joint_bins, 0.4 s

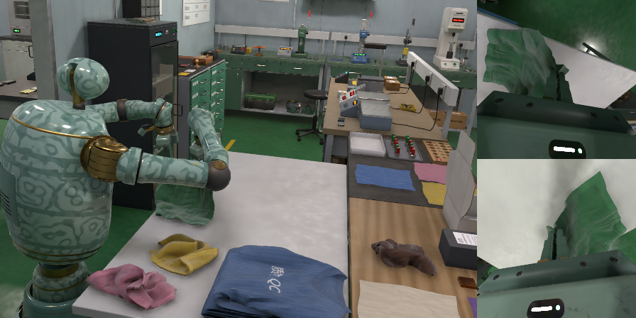R joints 87 30 -64 106 121 -135 25, 527 -125 970, 23 1 -97, -97 -6 -23, 4. L joints 98 19 -77 111 130 -138 99, 460 52 977, 23 10 -97, 65 73 23, 4. Torso joints 251. Base. Camera -405 -1433 1599, 59 73 -34, 79 -62 5

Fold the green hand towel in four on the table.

147 128 129 135 139 121 143 4 146 137 132 130 133 125 84 4 128 128 128 128
